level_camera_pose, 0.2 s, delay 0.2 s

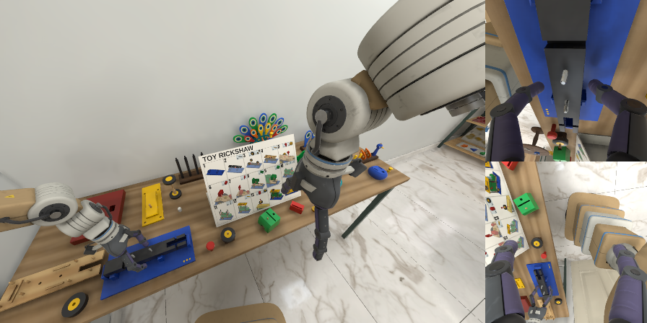R 120 312 181, -1 100 0, 21 0 -98, 126, tips 0 -74 146, 0 74 147. L -332 595 206, 28 96 -2, -37 13 92, 60, tips 0 39 146, 0 -38 147. Base. Head -7 41. Camera 1402, 0 66 75, 100 0 0
R530578295499600500521500402126t500500500i500500500 L417649301528596498463513592060t500500500i500500500 B500500500 E500500

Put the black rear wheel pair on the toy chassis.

L417640304528596498463513592060i500499500
